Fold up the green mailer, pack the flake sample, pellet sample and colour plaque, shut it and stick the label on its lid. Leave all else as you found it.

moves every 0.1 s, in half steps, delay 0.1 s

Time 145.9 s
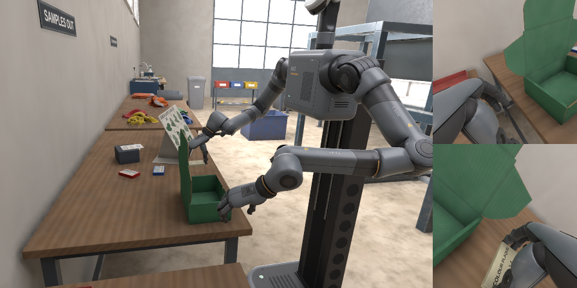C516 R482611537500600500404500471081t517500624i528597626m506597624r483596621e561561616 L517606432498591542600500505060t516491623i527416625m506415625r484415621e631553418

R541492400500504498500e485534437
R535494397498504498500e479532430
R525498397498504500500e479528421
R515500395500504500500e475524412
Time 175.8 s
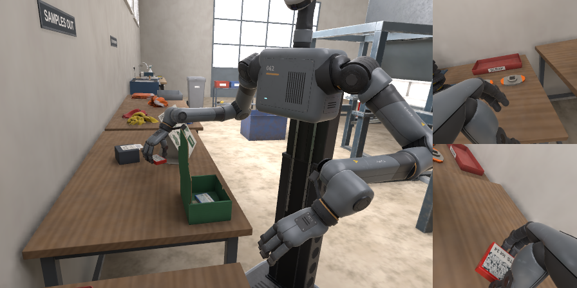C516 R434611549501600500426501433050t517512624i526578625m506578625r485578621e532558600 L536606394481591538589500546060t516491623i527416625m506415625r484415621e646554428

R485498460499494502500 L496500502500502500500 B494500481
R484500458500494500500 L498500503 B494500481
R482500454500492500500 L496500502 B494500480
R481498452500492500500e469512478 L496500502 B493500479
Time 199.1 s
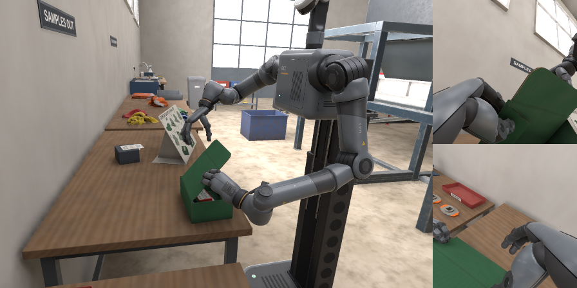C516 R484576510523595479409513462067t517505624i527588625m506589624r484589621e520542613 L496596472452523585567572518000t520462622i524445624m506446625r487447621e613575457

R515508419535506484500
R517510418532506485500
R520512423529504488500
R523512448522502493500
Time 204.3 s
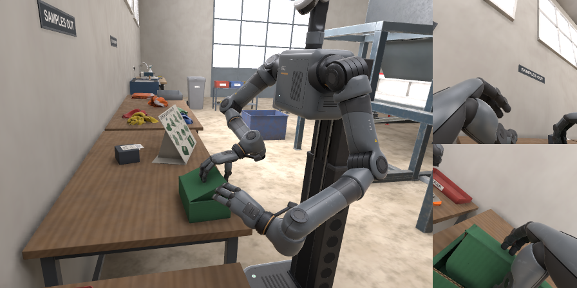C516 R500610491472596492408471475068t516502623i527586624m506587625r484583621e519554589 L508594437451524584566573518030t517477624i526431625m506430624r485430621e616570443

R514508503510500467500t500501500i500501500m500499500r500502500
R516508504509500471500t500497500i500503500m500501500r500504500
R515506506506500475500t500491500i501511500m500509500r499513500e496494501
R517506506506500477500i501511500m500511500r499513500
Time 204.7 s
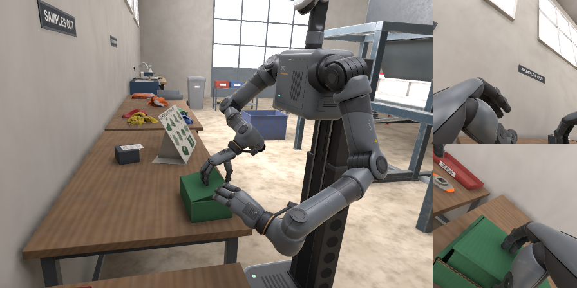C516 R503611491492600498404492474069t516503624i527587625m506590625r484585621e519554589 L508594437451523584566573518030t517477624i526431625m506430624r485430621e616570443

R514508503505500481500t501495500m500509500
R510510502505500487500
R504510501502500492500
R502512500501500494500m500499500
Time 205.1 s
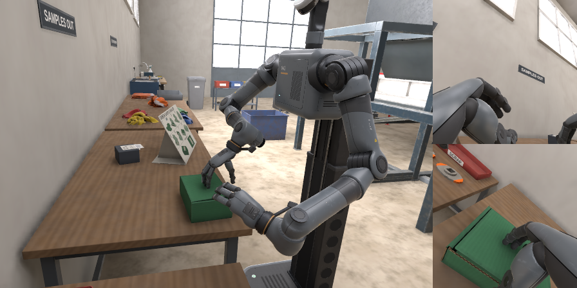C516 R507613492506600502404507474089t517495624i528598625m506603624r483598621e518554589 L508594437451523584566573518030t517477624i526431625m506430624r485430621e616570443

R500510500m500497500
R500506500m500496500
Rm500495501
Rm500494501
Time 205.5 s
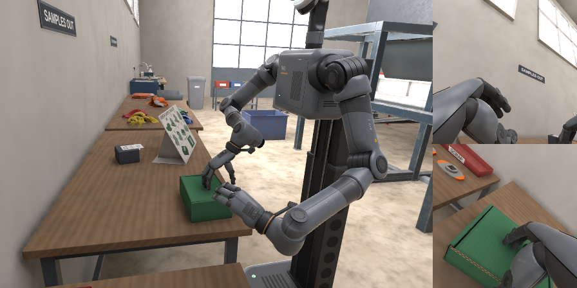C516 R507614492508600502404508474089t517495624i528598625m506603624r483598621e518554589 L508594437451523584566573518030t517477624i526431625m506430624r485430621e616570443

Rm500493501
Rm500492501
R501500502 L501500496500498500500t500498500i500501500m500502500r500502500
R501470502m500493501 L505498479492488500500t501495499i500502500m500501500
R500440500t500502500i500498500m500496501r500499500 L509498461486476499500t500498500i500501500m500502500
R500444500t500505501i500496501m500499500e485484503 L511498451482472500500
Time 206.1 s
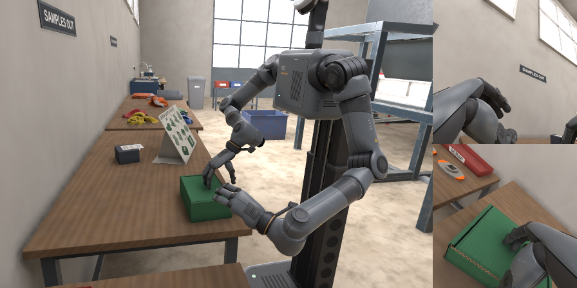C516 R507609493508600502404509474085t517495624i528598625m506595625r483598621e518553589 L509594434446527580565574519026t517474623i525432625m506431624r486432621e619570444

R500470502500498500500t500502500i500499500m500502500 L511498451482470500500
R495486503500494500500 L509496453482470500500e532494514
R492490506500492500500 L509498453482470500500e527494515
R489490510500488498500 L509498453482470500500e522498522
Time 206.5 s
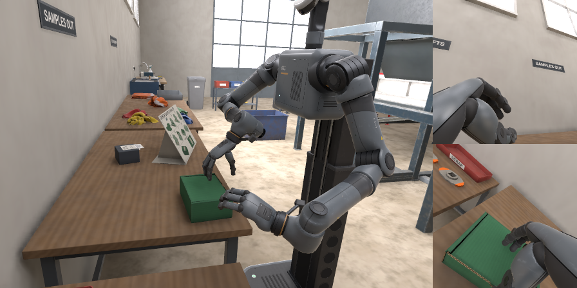C516 R506603493508600503405509471082t517498624i528596625m506596625r483597621e516550591 L510594423430537561560577523026t517474624i525432625m506432624r486432621e625569447

R489492512500486498500 L511498455482468500500e519500525
R486494515500482500500 L511498455482468500500
R481494518500478498500 L509498453482468500500
R479494520499476498500 L509498455480470499500
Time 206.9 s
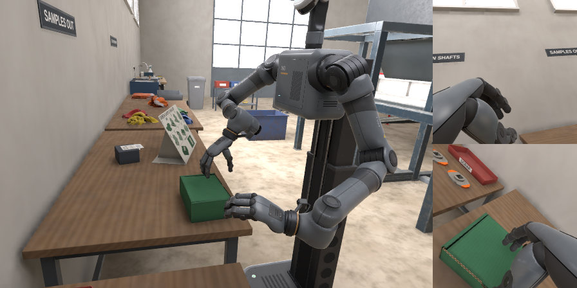C516 R504601496509600504409510459082t517497624i528596625m506596625r483597621e514546597 L512594411418544537554580526026t517474624i525432625m506432624r486432621e629569453

R477494521499472498500 L508500457480470499500
R476496525500468498500 L506500456482468500500
R473498527500466498500 L506498456482470500500e502502519
R473496527499466496500 L508500459482472500500e504498507
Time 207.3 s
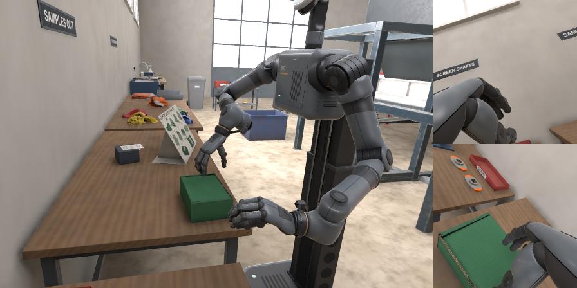C516 R499601501509599506419511443082t517497624i528596625m506596625r483597621e513540603 L513594402413547514549583526026t517474624i525432625m506432624r486432621e629570458

R473496527499464496500 L507500461484474500500e497502512
R473498527500464498500 L506502465485476501500e489508520
R473498527500464498500 L504500466487478501500e482512523
R473498528501464496500 L503500468488478499500
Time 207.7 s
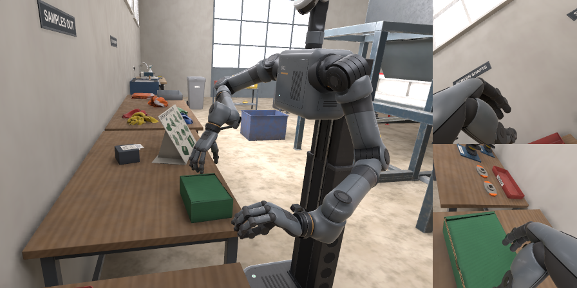C516 R492600507510599508441512420082t517497624i528596625m506596625r483597621e511528612 L515594391413547487543587524026t517474624i525432625m506432624r486432621e627571462

R473498527501464496500 L503500470488480499500
R473498527499464498500e488448507 L504500476490486500500
R473500527499464498500e487448503 L502500484494490501500
R471500526501464496500e488456499 L500500492
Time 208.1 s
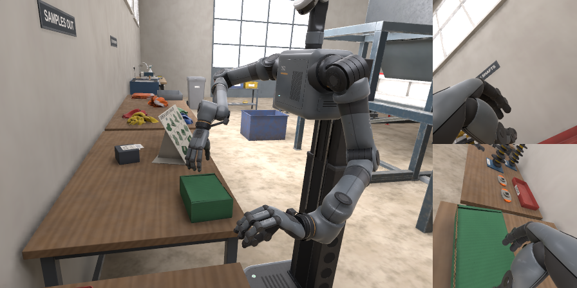C516 R487600513509599510462513408082t517497624i528596625m506596625r483597621e509520614 L516594385415545474540589523026t517474624i525432625m506432624r486432621e624573465

R473500527501464496500
R473500528501464496500
R472500530501464496500
R473498528501464496500
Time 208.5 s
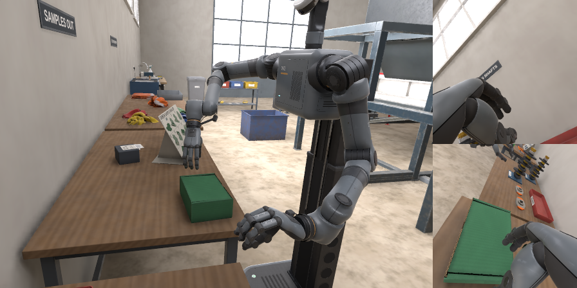C516 R480600520508599513492514401082t517497624i528596625m506596625r483597621e506511613 L516594384415545471539589523026t517474624i525432625m506432624r486432621e623573466

R473498527500466498500
R486500517500478498500
hold
R500500500
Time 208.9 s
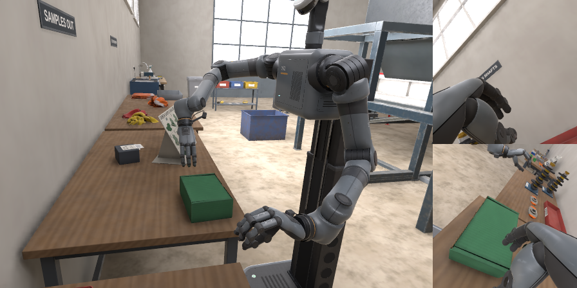C516 R475599524507599515512514402082t517497624i528596625m506596625r483597621e506511611 L515594384415545471539589523026t517474624i525432625m506432624r486432621e623573466

hold
hold
B501500496
B502500489
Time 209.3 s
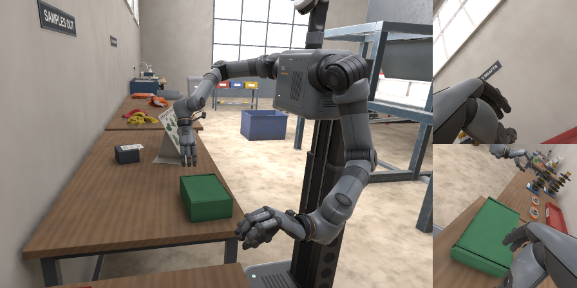C516 R475599524507599515512514402082t517497624i528596625m506596625r483597621e506511611 L516594384415545471539589523026t517474624i525432625m506432624r486432621e623573466

B503500480
B505500472
B507500465
R500500502 L498500502 B508500458
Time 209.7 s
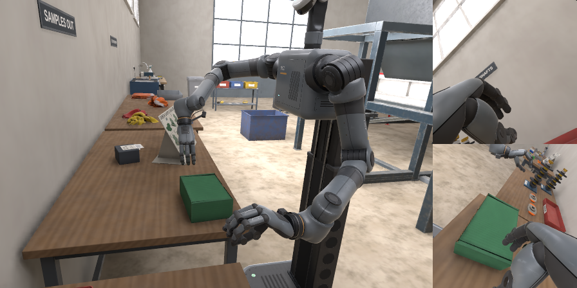C516 R474599530508599515507514401082t517497624i528596625m506596625r483597621e509511616 L507594388414545476540589521026t517474624i525432625m506432624r486432621e618573465

B509500451
R500500502 L498500502 B510499445
B511499440
B512499436
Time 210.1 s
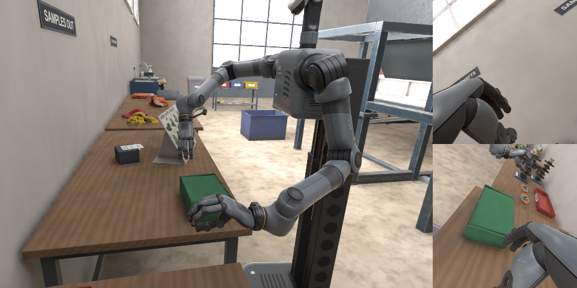C516 R472599551510599513490514401082t517497624i528596625m506596625r483597621e523511631 L480594406411545491543589514026t517474624i525432625m506432624r486432621e601573462

R500500502 B513499431
B513499427
L500500502 B514499424
R502500502 L500498502 B515499421
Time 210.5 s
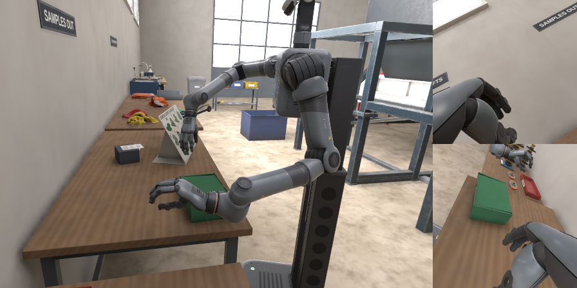C516 R475599578513599511469514406082t517497624i528596625m506596625r483597621e542511645 L451594434411545510545589504026t517474624i525432625m506432624r486432621e581573463

B515499419
B515499418
B515499418
B515499419
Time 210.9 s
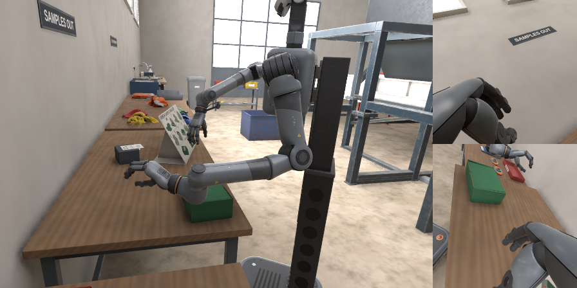C516 R485600608515599507447514416082t517497624i528596625m506596625r483597621e567511656 L426594474416545532545589493026t517474624i525432625m506432624r486432621e559573469

B515499420
B515499421
B514499424
B514499427
